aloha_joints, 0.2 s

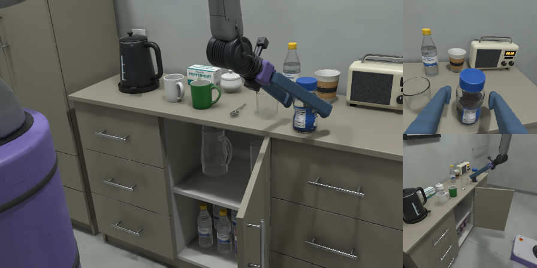R joints 16 60 115 -1 -49 0, 930 -260 887, 78 -22 -58, -27 -96 0, 112. Torso joints 283. Camera -307 -663 1386, 76 49 -42, 52 -85 -6
[0.286, 1.041, 2.003, -0.013, -0.857, 0.005, 0.59, 0.283]

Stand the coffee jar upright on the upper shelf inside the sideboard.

[0.285, 1.041, 2.003, -0.012, -0.855, 0.004, 0.38, 0.283]
